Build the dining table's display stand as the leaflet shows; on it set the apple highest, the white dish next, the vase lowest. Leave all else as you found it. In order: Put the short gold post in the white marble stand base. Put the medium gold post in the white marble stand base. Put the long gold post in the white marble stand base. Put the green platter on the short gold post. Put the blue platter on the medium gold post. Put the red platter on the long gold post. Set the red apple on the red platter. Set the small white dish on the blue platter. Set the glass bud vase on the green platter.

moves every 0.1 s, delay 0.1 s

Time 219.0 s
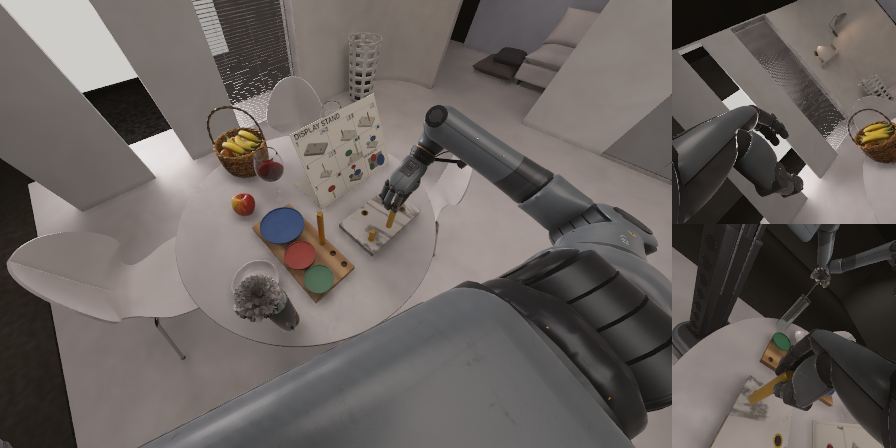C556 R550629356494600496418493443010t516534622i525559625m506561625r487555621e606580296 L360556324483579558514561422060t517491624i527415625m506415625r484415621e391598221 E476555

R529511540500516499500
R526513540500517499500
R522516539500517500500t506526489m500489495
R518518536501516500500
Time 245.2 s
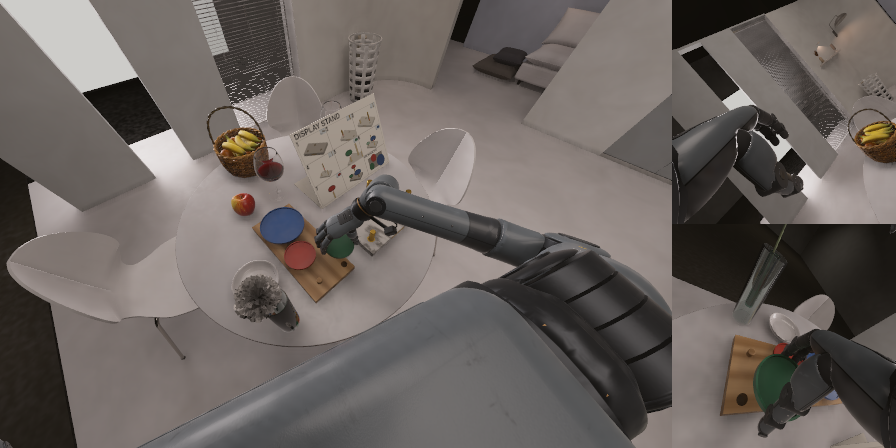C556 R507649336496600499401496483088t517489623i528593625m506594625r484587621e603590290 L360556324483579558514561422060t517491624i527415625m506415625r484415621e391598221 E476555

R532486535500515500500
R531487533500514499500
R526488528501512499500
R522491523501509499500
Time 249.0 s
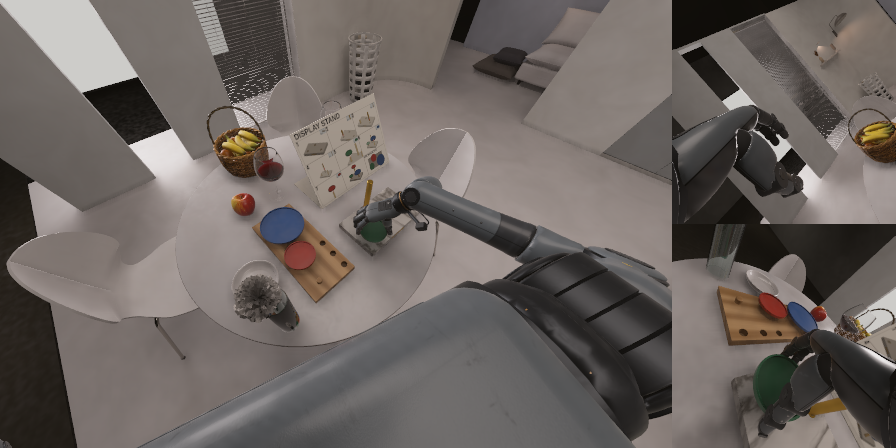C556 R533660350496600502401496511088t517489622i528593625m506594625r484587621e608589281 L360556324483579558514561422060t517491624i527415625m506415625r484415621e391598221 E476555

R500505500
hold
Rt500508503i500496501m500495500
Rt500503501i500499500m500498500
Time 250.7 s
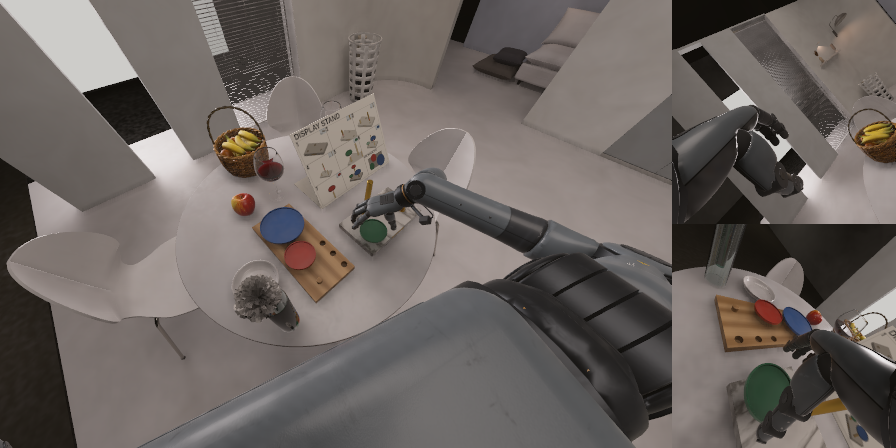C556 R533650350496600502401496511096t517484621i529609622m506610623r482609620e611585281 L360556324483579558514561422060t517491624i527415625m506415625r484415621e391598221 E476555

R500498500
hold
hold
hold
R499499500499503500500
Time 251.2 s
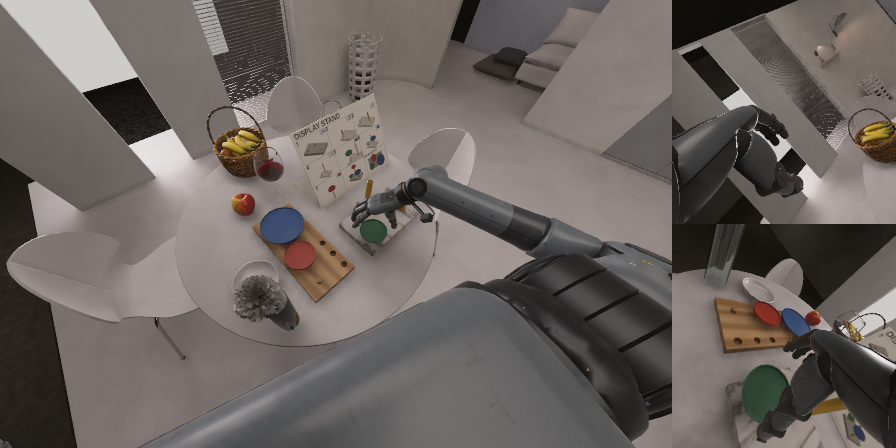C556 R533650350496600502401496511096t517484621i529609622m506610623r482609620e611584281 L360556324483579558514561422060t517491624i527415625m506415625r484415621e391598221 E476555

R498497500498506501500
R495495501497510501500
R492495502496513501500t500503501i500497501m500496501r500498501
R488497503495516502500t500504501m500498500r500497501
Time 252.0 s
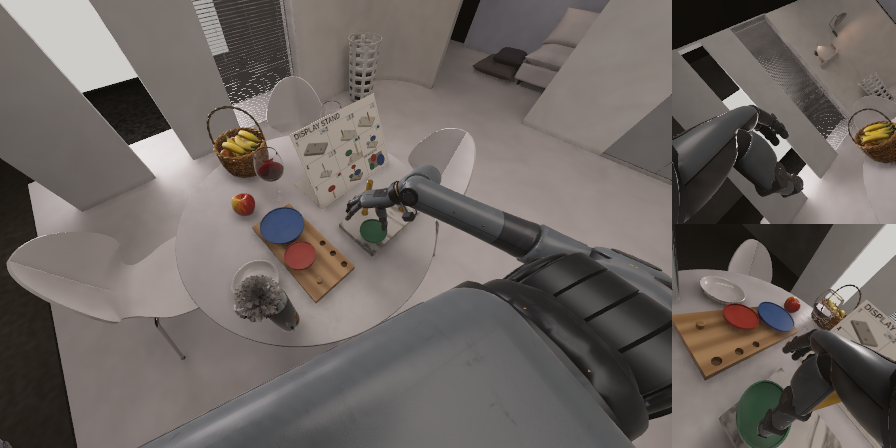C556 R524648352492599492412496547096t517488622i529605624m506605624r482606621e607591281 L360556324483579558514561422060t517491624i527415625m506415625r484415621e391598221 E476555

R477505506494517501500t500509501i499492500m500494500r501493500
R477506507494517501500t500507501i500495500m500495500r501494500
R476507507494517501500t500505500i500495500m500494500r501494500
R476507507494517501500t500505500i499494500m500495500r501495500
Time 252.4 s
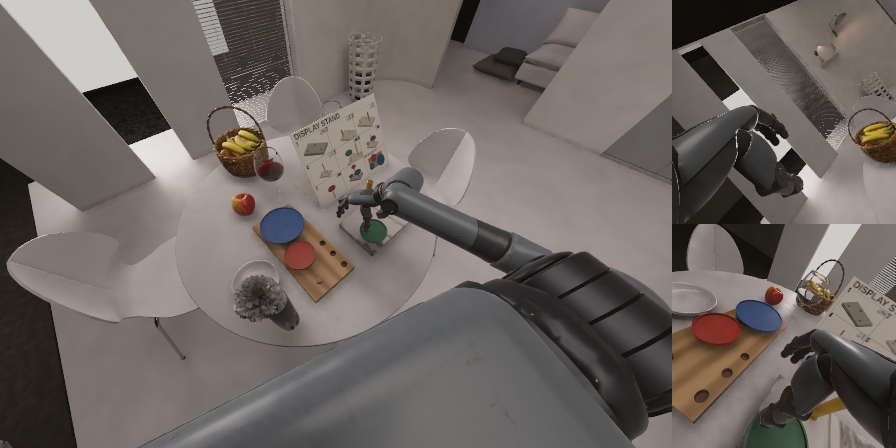C556 R514651355487598485427501568083t517498624i528596625m506598625r483597621e599600283 L360556324483579558514560422060t517491624i527415625m506415625r484415621e391598221 E476555

R477506508494517501500t500507500m500493500r501494500
R478506508493517501500t500504500i500495500r501494500
R478506508493516501500t500504500i499494500m500493500r501494500
R480506508493516501500t500504500r501495500
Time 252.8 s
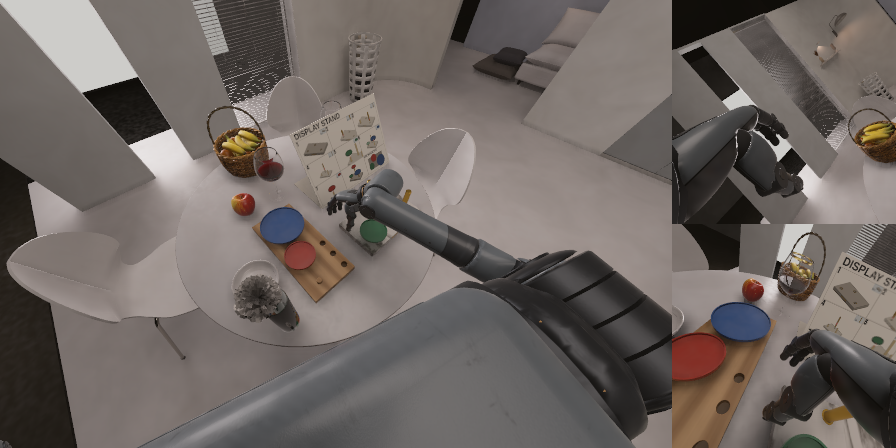C556 R504653358481596479446508584069t517504624i527589625m506590625r484590621e588608285 L360556324483579558514560422060t517491624i527415625m506415625r484415621e391598221 E476555

R481506508493516501500t500507500i499495500m500493500r500495500
R482505508493516500500t499509500i499495500r500495500
R483504508492517500500t499506500i500495500m500493500r500495500
R485504508492517500500t500503500i500495500r500495500
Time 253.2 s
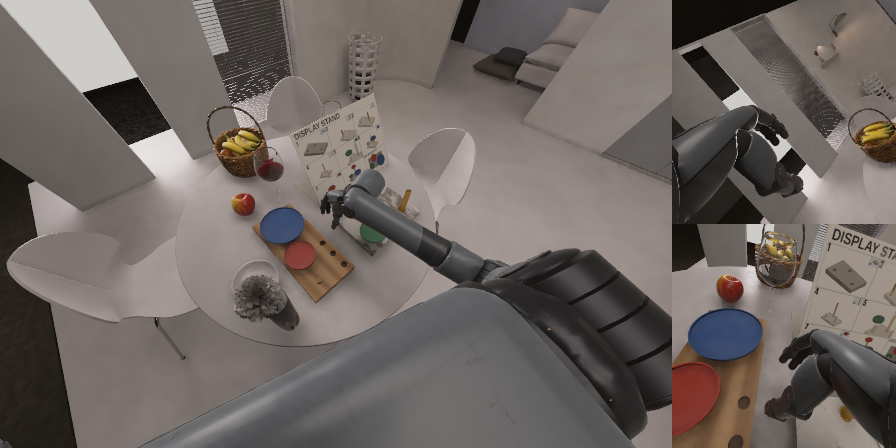C556 R495656362474593473468518593055t517511624i527582625m506583625r484584621e577613288 L360556324483579558514561422060t517491624i527415625m506415625r484415621e391598221 E476555

R486505508492516500500t500505500i500495500m500495500r501493500
R487504508492516501500t500504500i500495500m500495500r500495500
R488503508492516501500t500506500i500495500m500495500r501494500
R489502507492516500500t500505500i500495500m500495500r500495500
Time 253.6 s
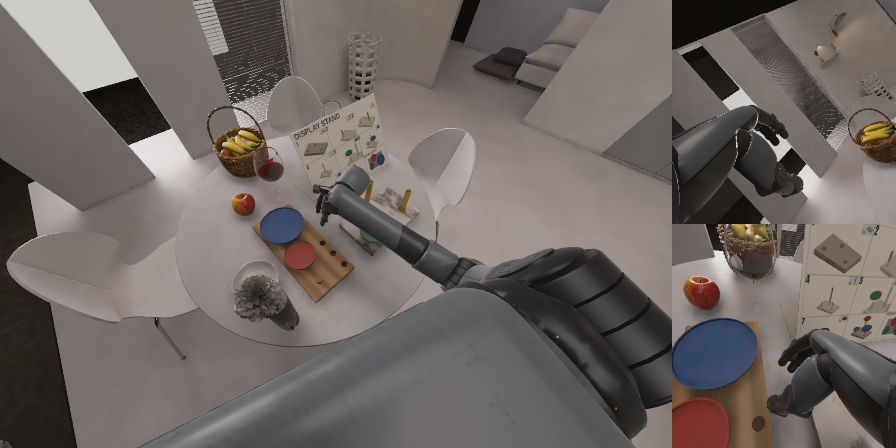C556 R489658365466589469492530595044t517516624i526576625m506577625r485577621e567616290 L360556324483579558514560422060t517491624i527415625m506415625r484415621e391598221 E476555

R490502506492515500500t500506500i500495500m500495500r500495500
R491502507491516500500i500495500m500495500r500495500
R493503507491516500500t500504500i500495500m500495500r500495500
R493502506491515500500t500505500m500496500
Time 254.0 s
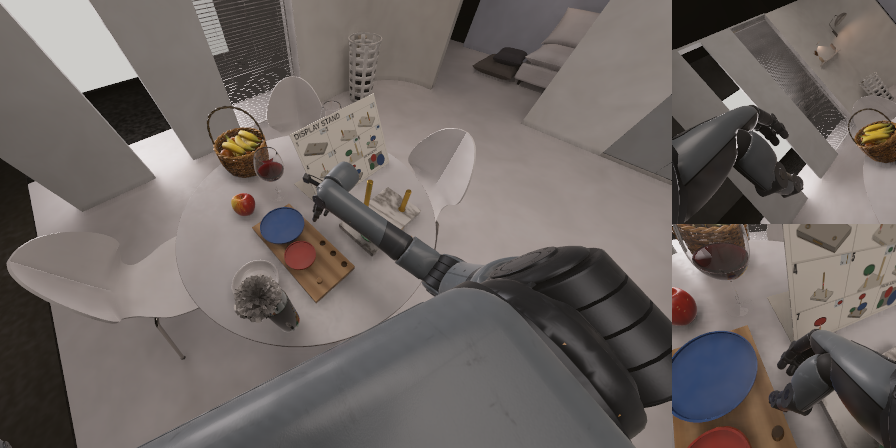C556 R484659368458584467514542589032t517522624i526570625m506570625r485570621e558616293 L360556324483579558514561422060t517491624i527415625m506415625r484415621e391598221 E476555

R494502505491515500500t500503500i500499500m500499500
R495502505491516500500t501507498i500496499m500498499r500499500
R495501505491516500500t500501500i500499500m500499500
R496502504491515501500t500504499i500497500m500498500
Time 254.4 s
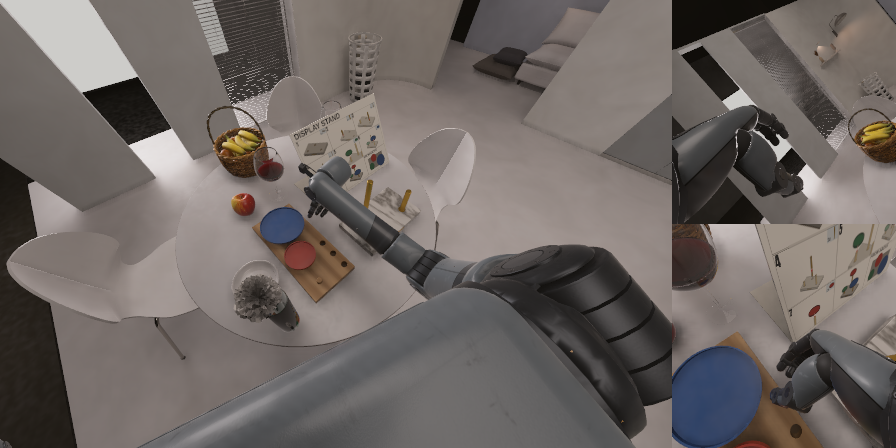C556 R481659371450579466534554577022t517528623i525566624m506567624r486568621e550616295 L360556324483579558514561422060t517491624i527415625m506415625r484415621e391598221 E476555

R497502504491515501500t500506499i500497500m500498500
R497503504490515500500t500499500i500501500m500501500
R497503503490515500500m500501500
R497504502491515500500e494495507
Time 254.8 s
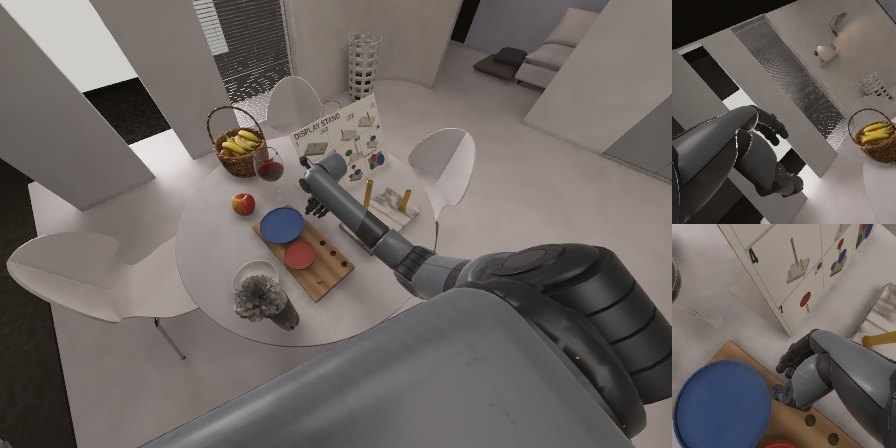C556 R480660373441574468549565558019t517530623i525565624m506566624r486567621e544615297 L360556324483579558514561422060t517491624i527415625m506415625r484415621e391598221 E476555

R498504502491515500500e499494510
R499505502491513500500e497495507
R498505501492512501500e494497504
R498505500493511500500e497497504
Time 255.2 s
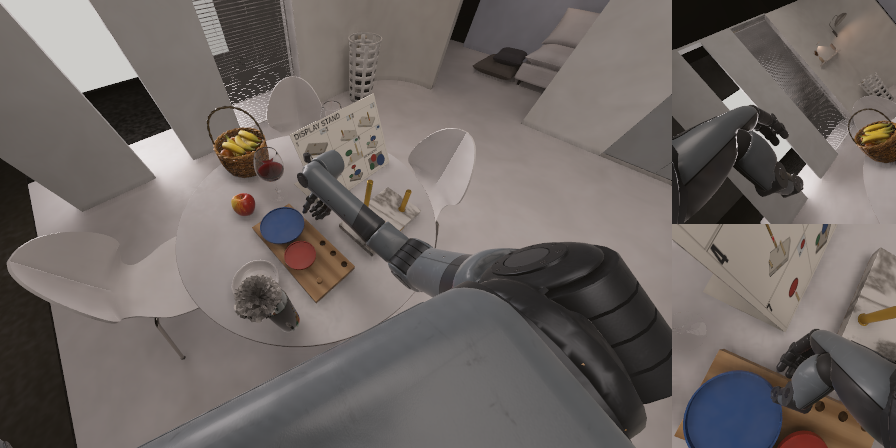C556 R478662373434570471559571537023t517527623i525567624m506567624r486567621e542613300 L360556324483579558514561422060t517491624i527415625m506415625r484415621e391598221 E476555

R498504499494509500500e501497506
R499503499496506500500e502498504
R500502500498504500500
R500501500499502500500
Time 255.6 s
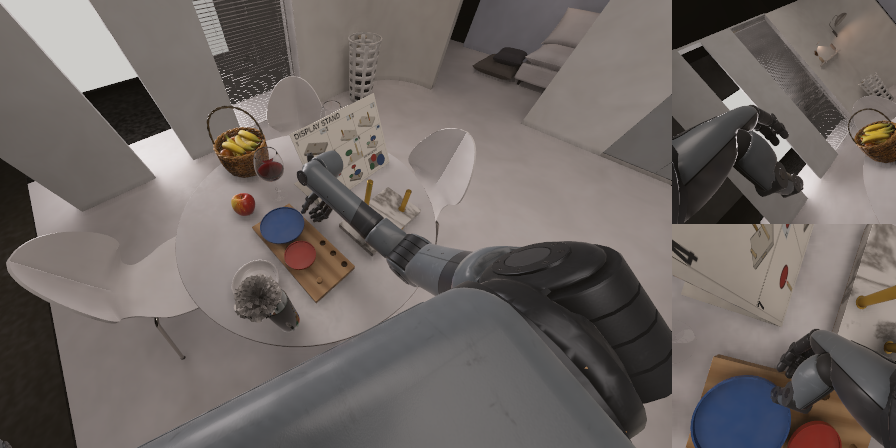C556 R478664373431567474563574524023t517527623i525567624m506567624r486567621e543612302 L360555324483579558514561422060t517491624i527415625m506415625r484415621e391598221 E476555

hold
hold
hold
hold
R497503499
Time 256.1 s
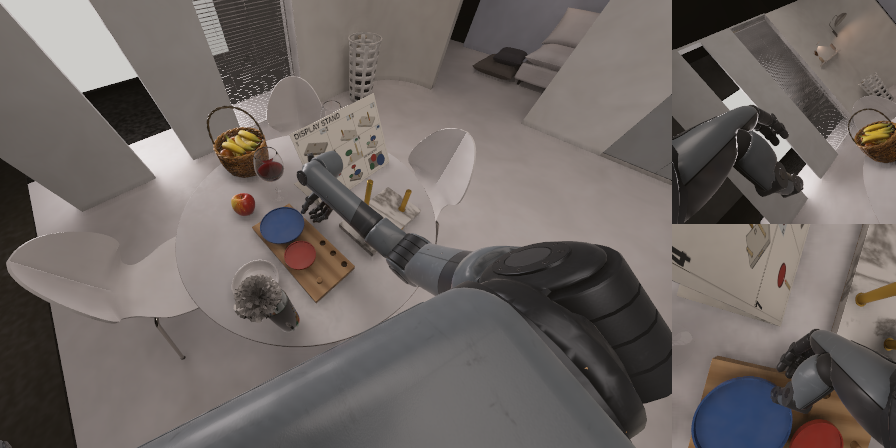C556 R478664373430567475563574523023t517527623i525567624m506567624r486567621e542612302 L360555324483579558514561422060t517491624i527415625m506415625r484415621e391598221 E476555

R494505498
R490507496
R487508495500500501500e497498501
R486506495e501497504
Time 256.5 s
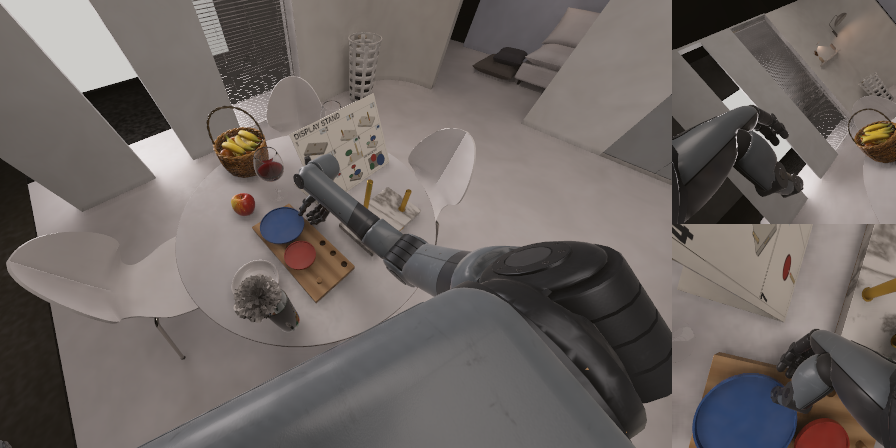C556 R473667372430567474563575523023t517527623i525567624m506567624r486567621e541611302 L360556324483579558514561422060t517491624i527415625m506415625r484415621e391598221 E476555

R488502495e499498503
R489501495e496499500
R490500496499500502500t500502500i500498500m500497500r500498500
R493500497498500505500t500504500i500496500m500495500r500496500
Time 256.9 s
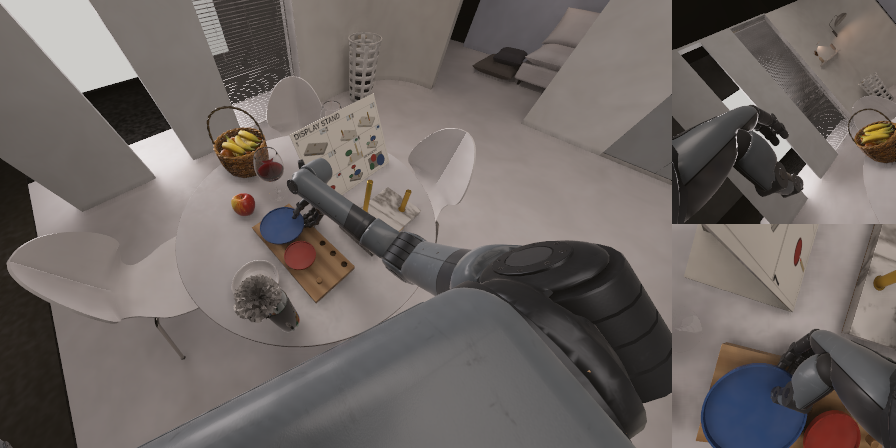C556 R468668370429566474562575522023t517527623i525567624m506567624r486567621e540611302 L360556324483579558514561422060t517491624i527415625m506415625r484415621e391598221 E476555

R497499499498500507500r500496500
R500499500497500508500t500503500i500496500m500495500r500495500
R502500500496500509500t500503500i500496500m500495500r500495500
R502500500496500510500t500503500i500496500m500495500r500495500
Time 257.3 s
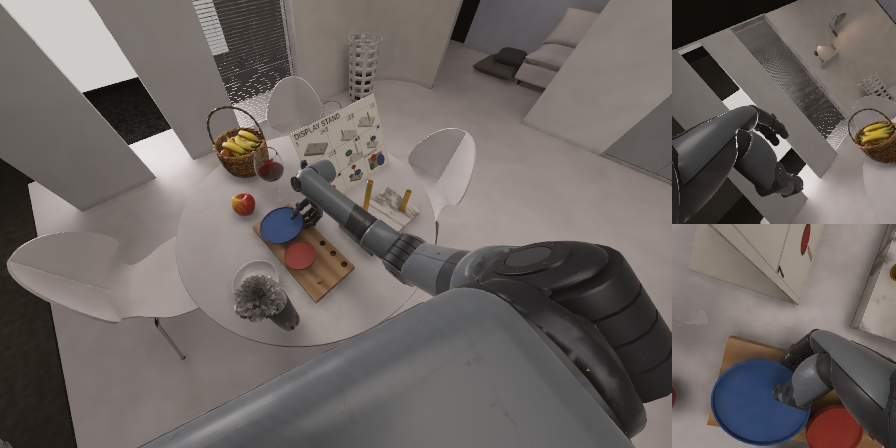C556 R467667369422556471552583519013t517531623i525562625m506561625r486561621e540612301 L360556324483579558514561422060t517491624i527415625m506415625r484415621e391598221 E476555

R501499501497500510500t500503500i500495500m500495500r500495500
R501499501497500508500t500503500i500495500m500495500r500495500
R502500500498500506500t500503500i500495500m500495500r500495500
R501500500499500505500t500503501i500495500m500495500r500495500
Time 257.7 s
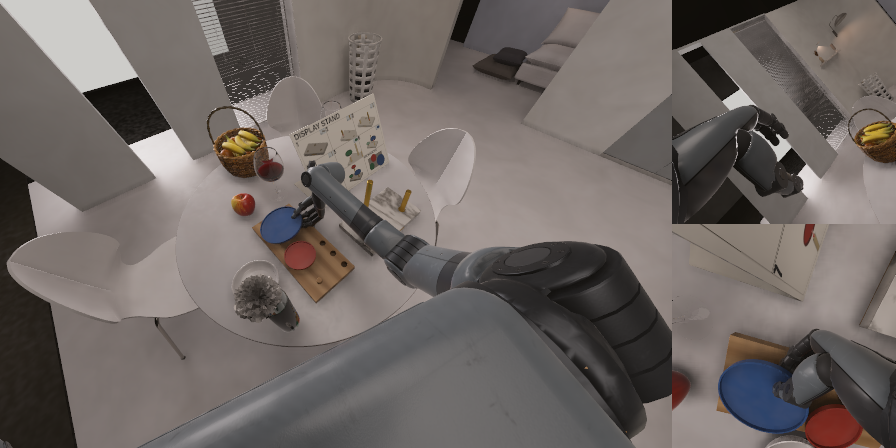C556 R468667369416544469542590515004t517535623i524556625m506555625r487555621e542612301 L360556324483579558514561422060t517491624i527415625m506415625r484415621e391598221 E476555

R500499500499500504500t500504501i500495500r500496500
R500496500498500504500t501510497i500495498m500497498r500495500
R500494500497500506500t502521490i499489494m500495496
R501493500497500508500t504530485i499484492m500492495r500495498
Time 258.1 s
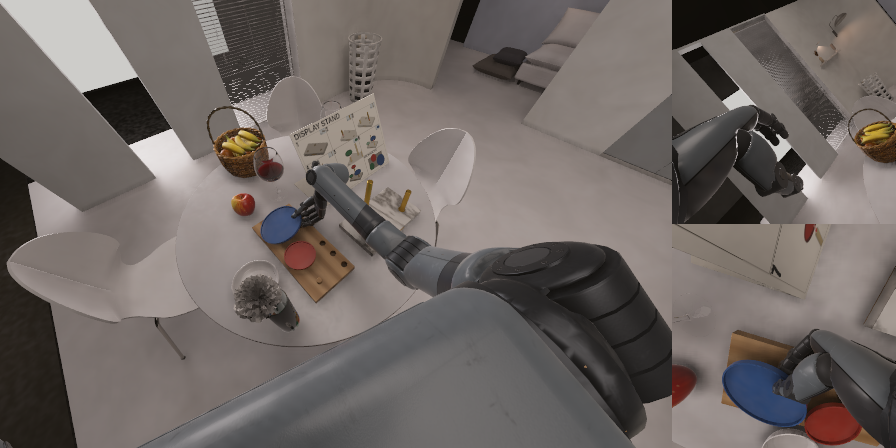C556 R467665369413537468535593512000t517537624i524555625m506553625r487551621e542612301 L360556324483579558514561422060t517491624i527415625m506415625r484415621e391598221 E476555

R502491501497500510500t503528486r500495498
R503489501496500511500t503528487i499482492m500491496
R502488501496499511500
R502485502496499511500
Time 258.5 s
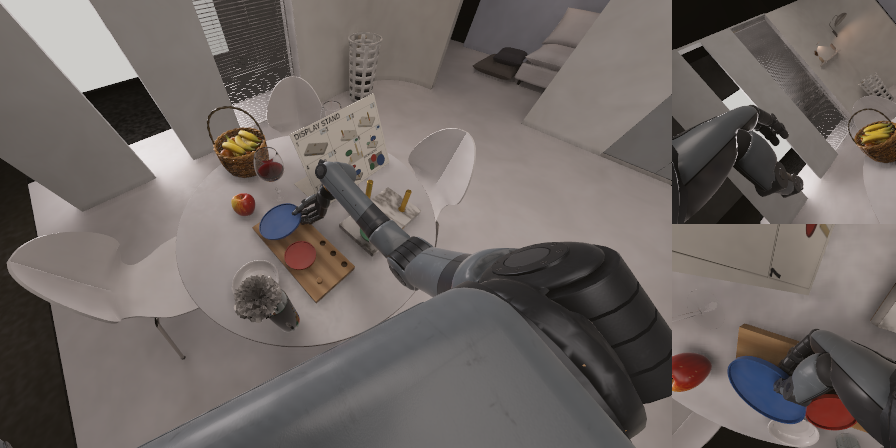C556 R468661370408521467520598508000t517538623i524554624m506552624r487550621e543613300 L360556324483579558514561422060t517491624i527415625m506415625r484415621e391598221 E476555

R503483504496500512500
R503485504496500510500
R503487503497500508500
R502492502
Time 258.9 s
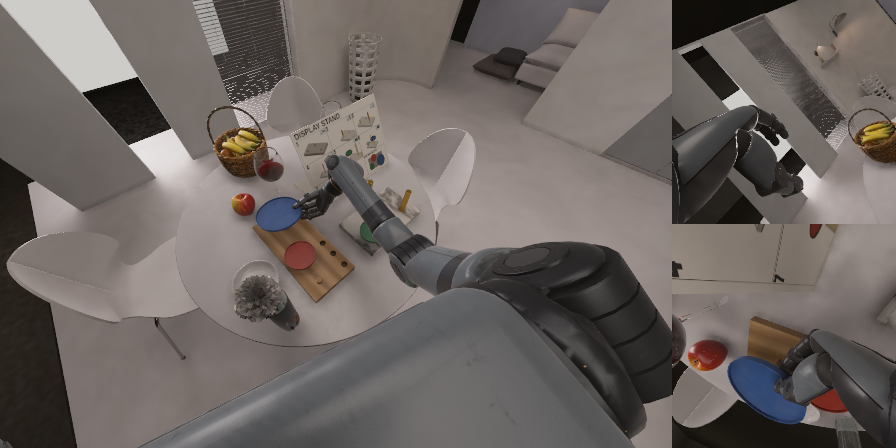C556 R469654371406506466505600502000t517538623i524554624m506552624r487549621e544612301 L360556324483579558514561422060t517491624i527415625m506415625r484415621e391598221 E476555

R501497501499500502500
R500499500
hold
hold
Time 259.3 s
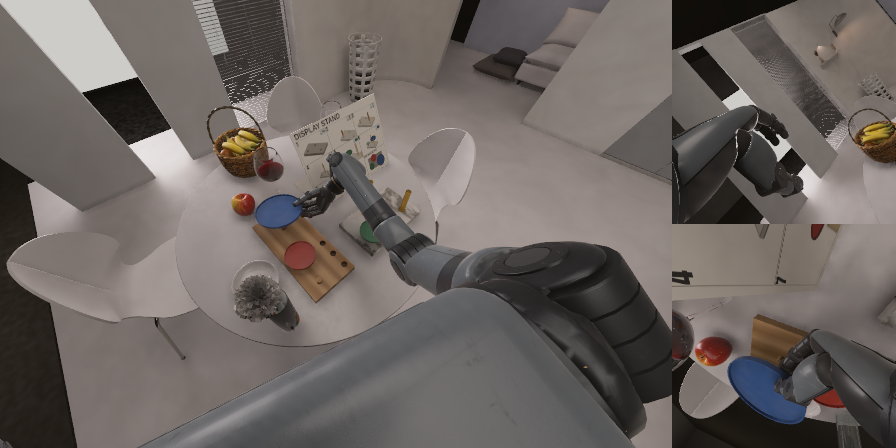C556 R469653372406504466504600501000t517538623i524554624m506552624r487549621e544612302 L360556324483579558514560422060t517491624i527415625m506415625r484415621e391598221 E476555

R501493499
R502484499
R504472498500502500500
R508461496501505500500
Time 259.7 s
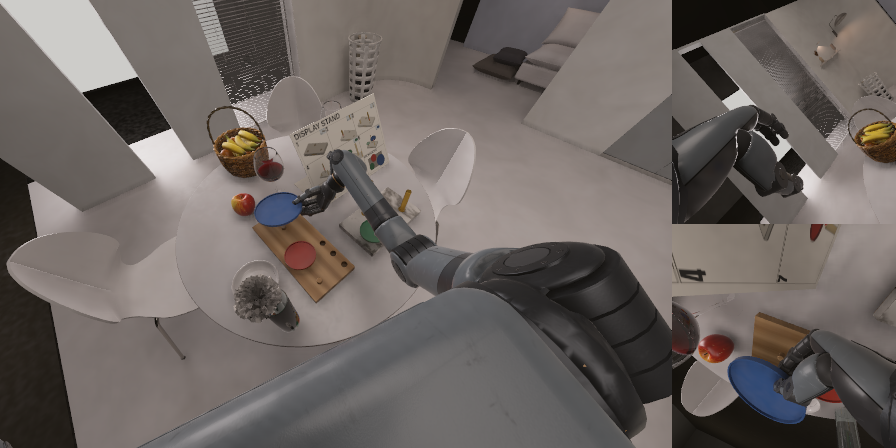C556 R470646371406504467504600502000t517538623i524554624m506552624r487549621e545613300 L360556324483579558514560422060t517491624i527415625m506415625r484415621e391598221 E476555

R515456494501508500500
R522455492501511501500
R531460490502515501500
R538468489502517501500
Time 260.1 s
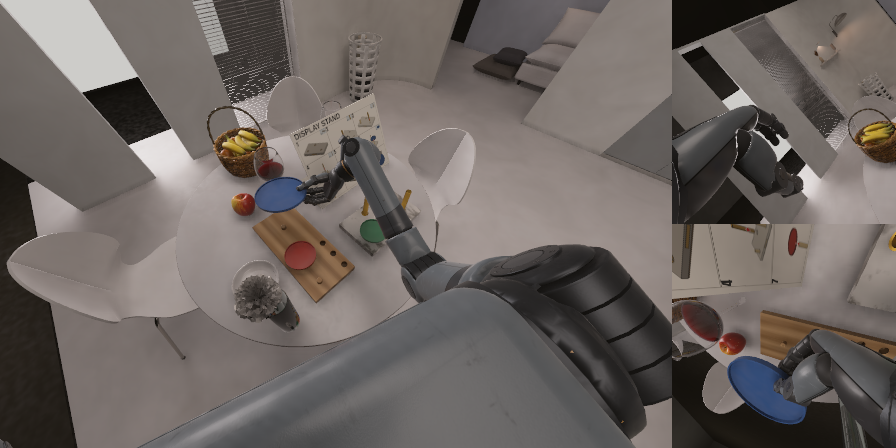C556 R479628369401506484506600504000t517538623i524554624m506552624r487549621e552618290 L360556324483579558514560422060t517491624i527415625m506415625r484415621e391598221 E476555

R543475489502517501500e522511466
R547482490503517501500e524509465
R550489491503517500500e532505464
R551493491502517500500e530502463
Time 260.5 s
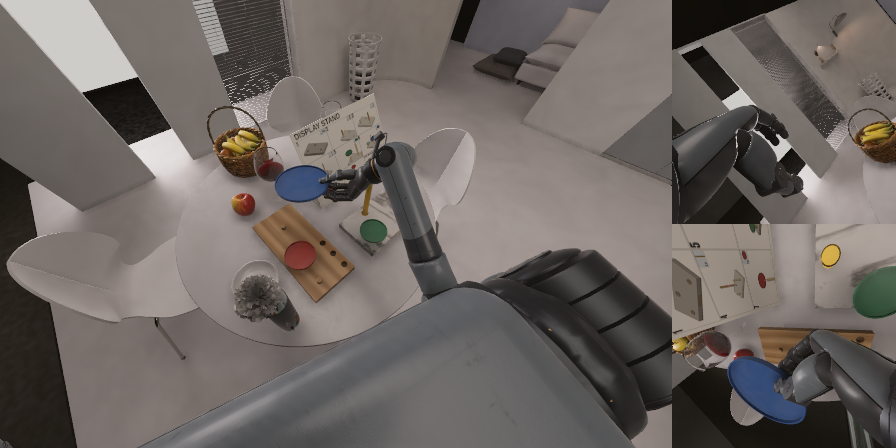C556 R499619365401507512507600506000t517538623i524554624m506552624r487549621e563622274 L360556324483579558514560422060t517491624i527415625m506415625r484415621e391598221 E476555

R552496493502517501500
R552499494503517501500
R552502495503517500500
R552503497502517500500e519494466
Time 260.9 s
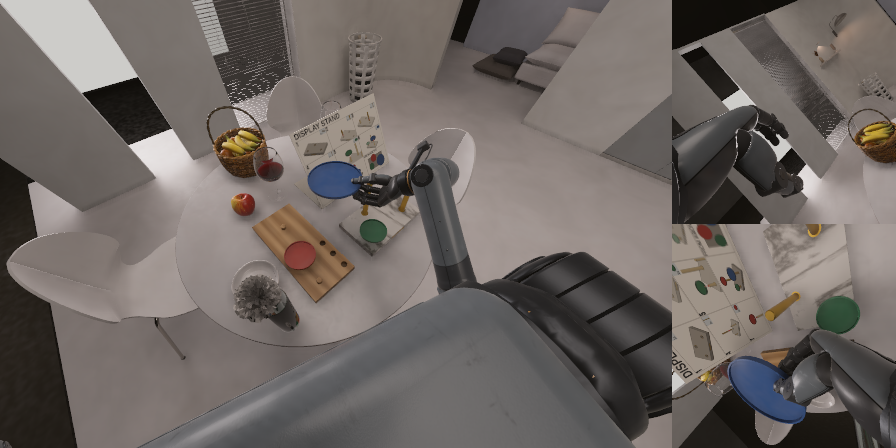C556 R522619363407506537509599508000t517538623i524554624m506552624r487549621e569622258 L360556324483579558514561422060t517491624i527415625m506415625r484415621e391598221 E476555

R552504498502517501500e519492468
R552504499503517501500e510494470
R551505501503518500500e512492472
R550506503503518500500e509492477
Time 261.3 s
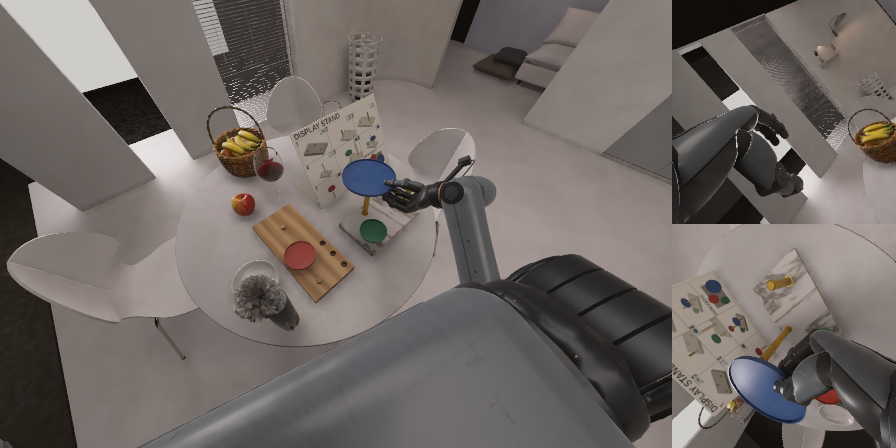C556 R545620363420504560511599509000t517538623i524554624m506552624r487549621e576619245 L360556324483579558514561422060t517491624i527415625m506415625r484415621e391598221 E476555

R548508504503517500500e503495482
R544510504502515500500e508493485
R538512505501512500500e510493490
R530512505501508500500e505496496
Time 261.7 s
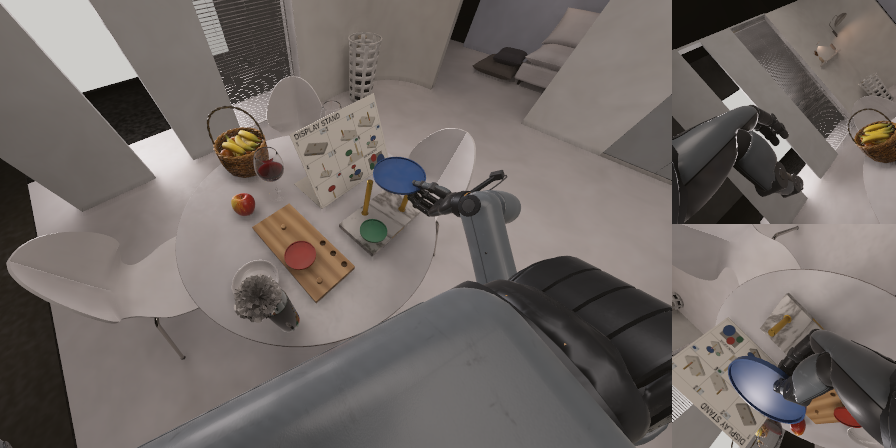C556 R565625366435502576514599509000t517538623i524554624m506552624r487549621e580616239 L360556324483579558514561422060t517491624i527415625m506415625r484415621e391598221 E476555

R519510503
R509507502
R503504501m500492496r500496498
hold
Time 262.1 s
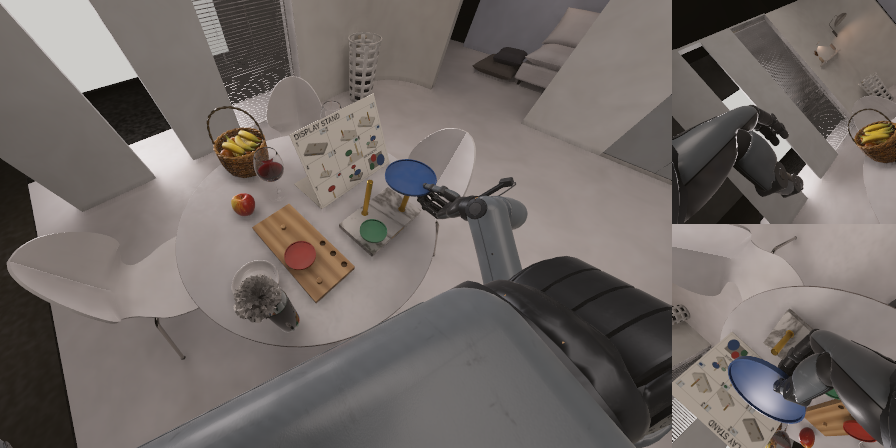C556 R571628367438502578514599509000t517538623i524554624m506552624r487549621e580616239 L360556324483579558514561422060t517491624i527415625m506415625r484415621e391598221 E476555

hold
hold
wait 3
R503503501
R505507502
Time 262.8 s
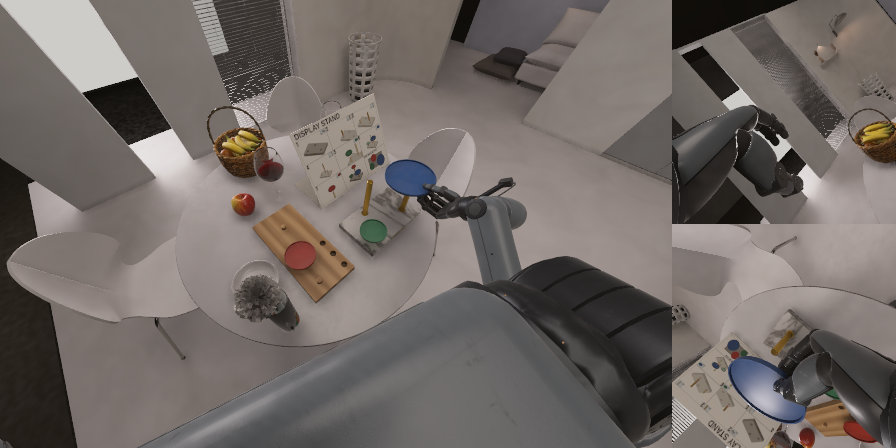C556 R571629367438502578514599509000t517538623i524554624m506552624r487549621e580616239 L360556324483579558514561422060t517491624i527415625m506415625r484415621e391598221 E476555

R509512504501501501500
R512517505
R513520505501500501500
R512520506
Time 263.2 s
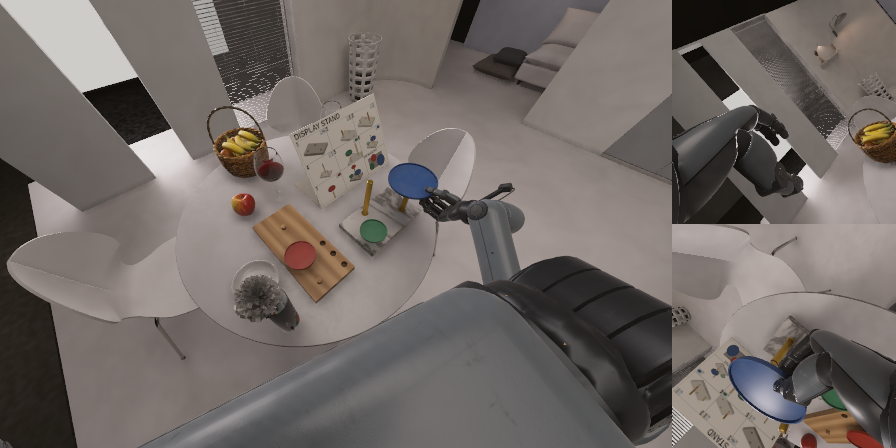C556 R576636369438500579513599510000t517538623i524554624m506552624r487549621e580616240 L360556324483579558514561422060t517491624i527415625m506415625r484415621e391598221 E476555

R509518505
R505515504
R500511503
R498508502
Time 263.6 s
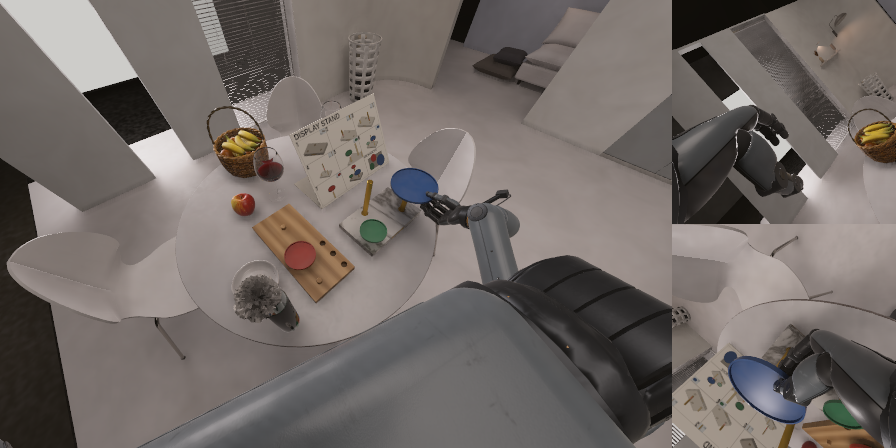C556 R578642371438500578513599510000t517538623i524554624m506552624r487549621e580617243 L360556324483579558514561422060t517491624i527415625m506415625r484415621e391598221 E476555

R497506502
R496505503
R497504502
R498504501
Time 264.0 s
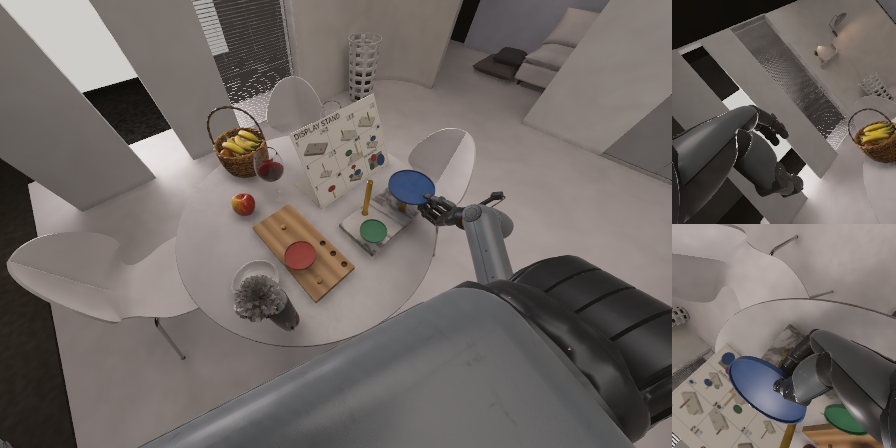C556 R577645372438500578513599510000t517538623i524554624m506552624r487549621e579617244 L360556324483579558514561422060t517491624i527415625m506415625r484415621e391598221 E476555

R499503500
R500502500m500493497
R500501500
hold
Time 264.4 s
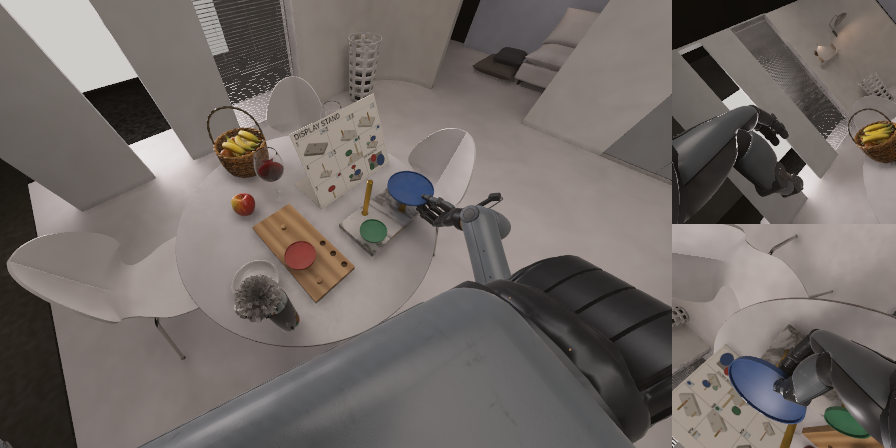C556 R577646372438500579513599510000t517538623i524554624m506552625r487549621e579617244 L360556324483579558514561422060t517491624i527415625m506415625r484415621e391598221 E476555

hold
R500501500
R500502500
R500504500
R500506500
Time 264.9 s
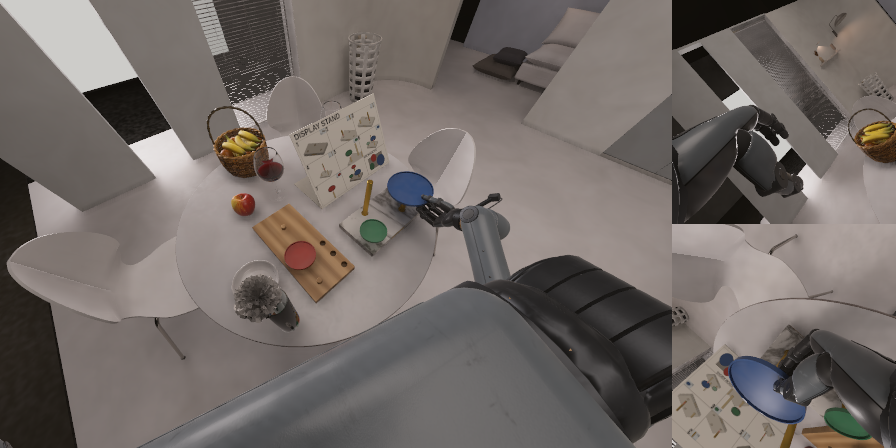C556 R577647372438500579513599510000t517538623i524554624m506552625r487549621e579618244 L360556324483579558514561422060t517491624i527415625m506415625r484415621e391598221 E476555

R500506500
R500505500
R500503500
Rt502522491i499487495m500495498r500497499
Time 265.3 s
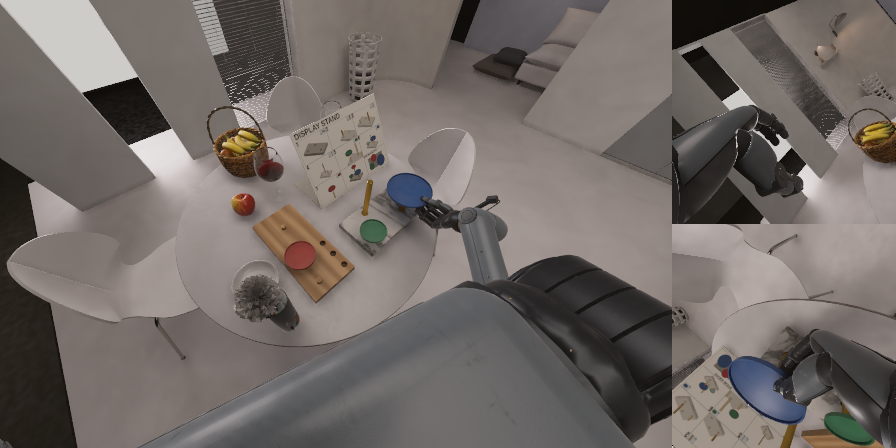C556 R577649372438500579513599510000t517538623i524554624m506552624r487549621e578618244 L360556324483579558514561422060t517491624i527415625m506415625r484415621e391598221 E476555

R500500500t500508497i500496498m500498499r500499500
R500498500t500499500i500501500m500501500r500501500
Rt500499500i500501500m500502500r500502500
Rt500499500i500502500m500502500r500502500
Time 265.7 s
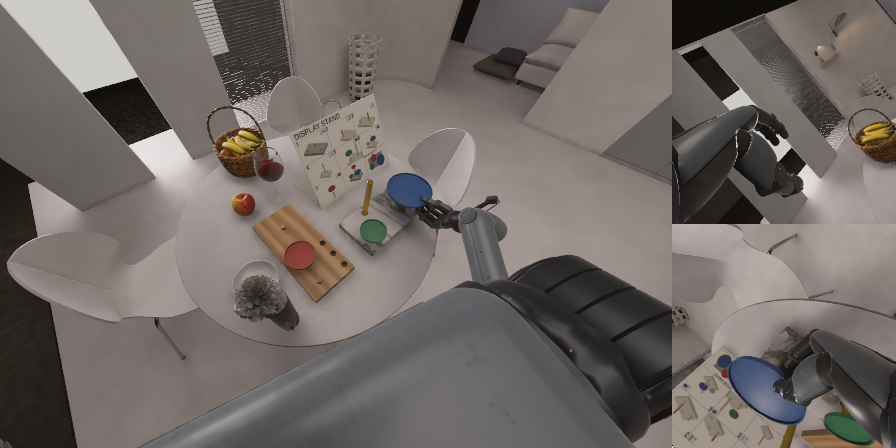C556 R577649372438500579513599510002t518536623i524556625m506553625r487550621e578618244 L360556324483579558514561422060t517491624i527415625m506415625r484415621e391598221 E476555

Rt500499500i500502500m500503500r500503500
Rt500495500i501506500m500507500r499507500
R502500498t500489500i501510500m500512500r499512500
R505500495t499491500m500511500r499509500
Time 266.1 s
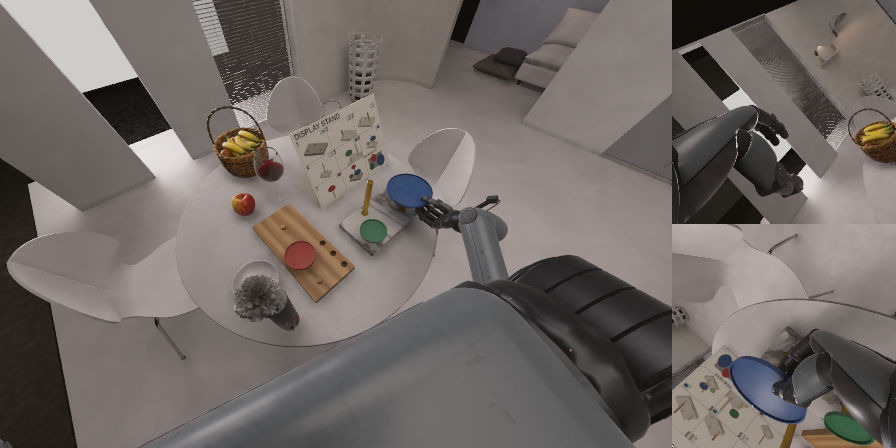C556 R577649372438500579513599510010t517533623i525560625m506558625r487555621e578618244 L360556324483579558514561422060t517491624i527415625m506415625r484415621e391598221 E476555

R508500490t499496500r499509500
R511500486r499506500
R513500484
R513500484
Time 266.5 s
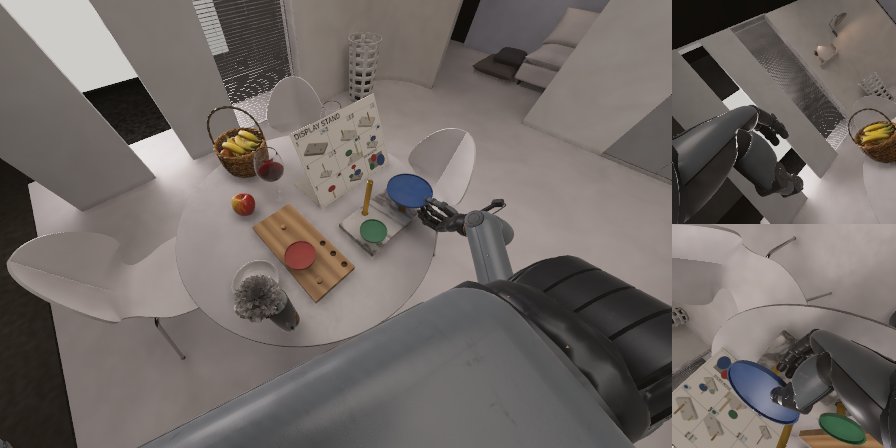C556 R581649367438500579513599510024t517526623i525567625m506567625r486566621e580616240 L360556324483579558514561422060t517491624i527415625m506415625r484415621e391598221 E476555

R511500486
R508500490
R505500494
R502500497
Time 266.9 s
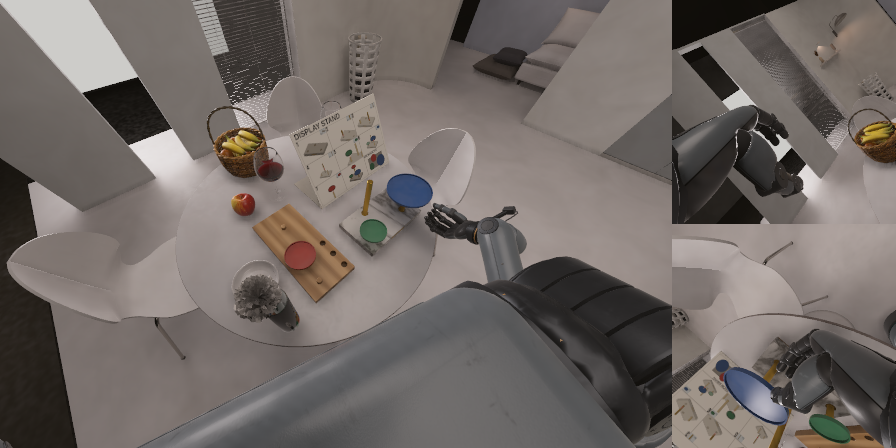C556 R585649362438500579513599510024t517527623i525567625m506567625r486567621e580615236 L360556324483579558514561422060t517491624i527415625m506415625r484415621e391598221 E476555

hold
hold
R502497497501498499500
R504493494504496498500
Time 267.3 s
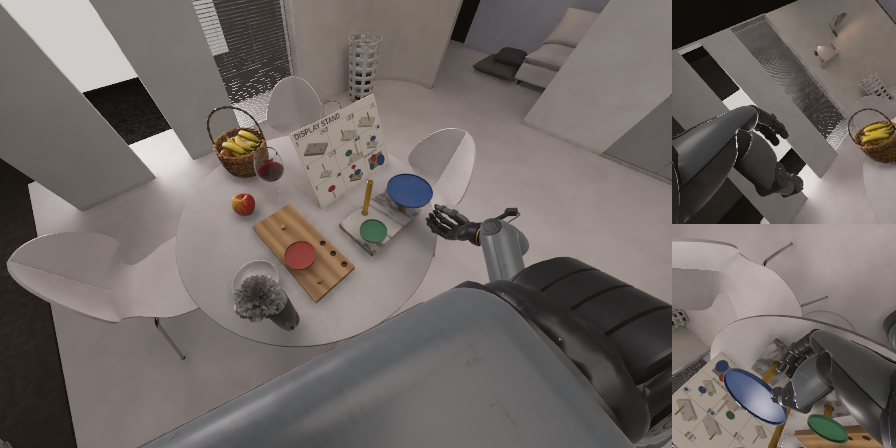C556 R585649361438500578513599511024t517527623i525567625m506567625r486567621e581614235 L360556324483579558514561422060t517491624i527415625m506415625r484415621e391598221 E476555

R506488490507493496500
R506485487509490495500
R504484486510488494500
R501484486511487493500t500497500i500503500m500503500r500503500
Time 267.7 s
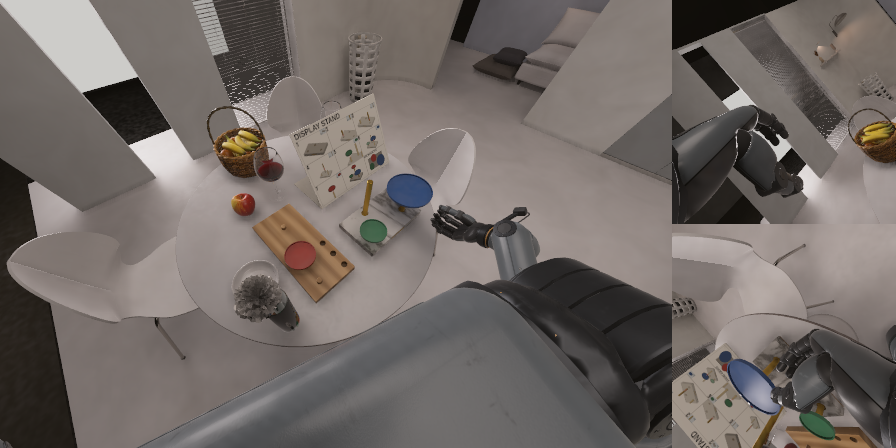C556 R587643356429496570517596523024t517527623i525567625m506567625r486567621e584611232 L360556324483579558514561422060t517491624i527415625m506415625r484415621e391598221 E476555

R496487486511487493500t500496500i500504500m500504500r500504500
R492488487512487493500t500497500i500502500m500502500r500502500
R488490487512487494500t500494500i501505500m500505500r500505500
R486492488512487494500t500497500i500502500m500502500r500503500
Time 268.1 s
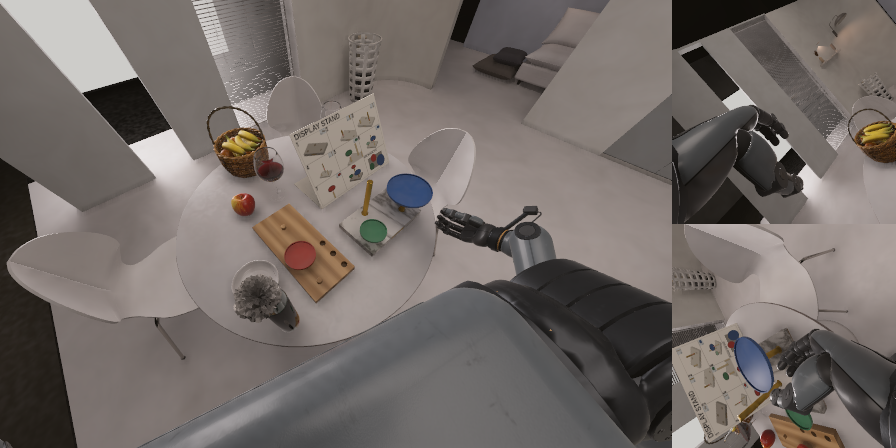C556 R584637350416494554521588543030t517523623i526570625m506570625r485570621e584610229 L360556324483579558514561422060t517491624i527415625m506415625r484415621e391598221 E476555

R483494489512487493500t500493500i501507500m500507500r499508500
R480495490511487493500t500498500i500502500m500502500r500502500
R477496491511487494500t500493500i501507500m500507500r499506500
R475496491512487494500t500498500i500502500m500502500r500501500
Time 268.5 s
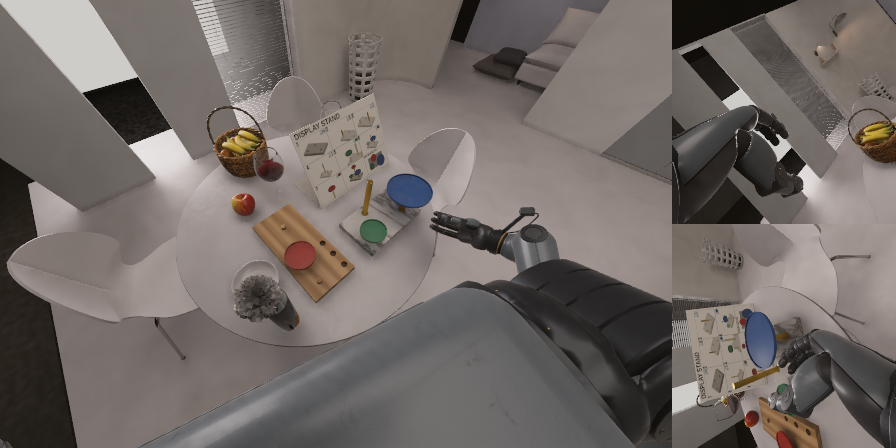C556 R576635345407495535519577561041t516518623i526576625m506576625r485576621e583610227 L360556324483579558514561422060t517491624i527415625m506415625r484415621e391598221 E476555

R473498492512487493500t500493500i501507500m500507500r499507500
R471500492512487494500t500498500i500501500m500501500r500502500
R470500493512487494500t500493500i501506500m500506500r499507500
R469501494511487494500t500498500i500501500m500501500r500501500e502500501
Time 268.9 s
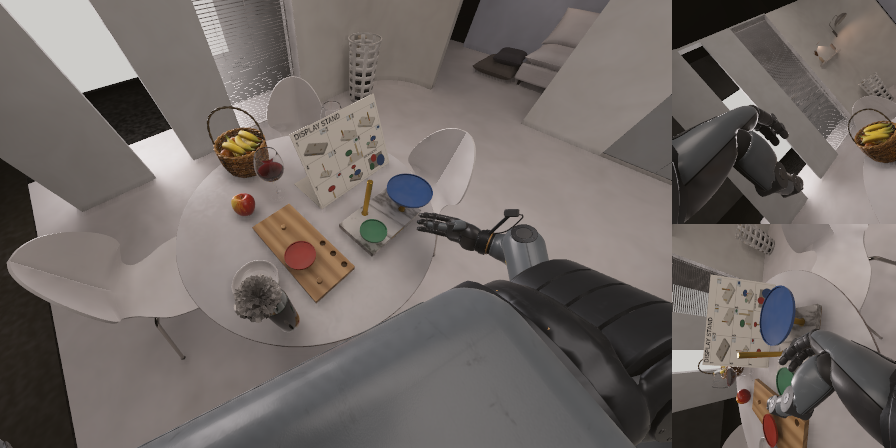C556 R563634341401500516512563577051t516513623i527581625m506581625r484581621e581611227 L360556324483579558514561422060t517491624i527415625m506415625r484415621e391598221 E476555

R468502495511488494500t500493500i501507500m500507500r499506500e504499501
R467502495512488494500t500499500i500502500m500502500r500501500
R466503495512487493500t500494500i501507500m500507500r499506500
R465504496512487493500t501498500i500502500m500502500r500502500
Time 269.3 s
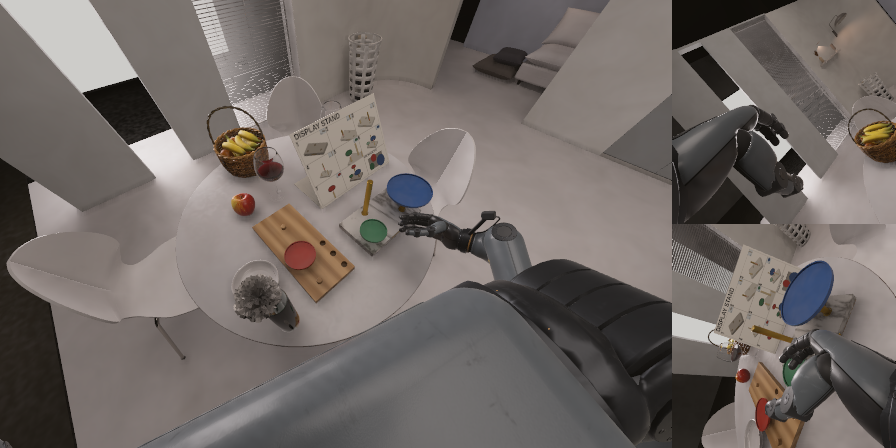C556 R549635338400509498502547588061t516508623i527586625m506586625r484586621e581611229 L360556324483579558514561422060t517491624i527415625m506415625r484415621e391598221 E476555

R466504497512488494500t501493500i501507500m500507500r499507500
R466504497512488494500t500498500i500502500m500502500r500502500
R466504497512487494500t500493500i501506500m500507500r499507500
R467505497512487494500t500497500i500502500m500502500r500502500
